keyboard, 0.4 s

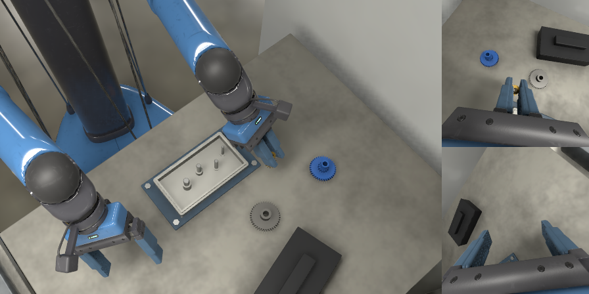R -158 858 164, 39 84 -38, -92 36 -15, 94. L 100 873 368, 47 81 -35, -60 1 -80, 14. Base. Camera 981, 0 91 41, 100 0 0

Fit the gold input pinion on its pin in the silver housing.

L> a76 f3 w36 e4 x14
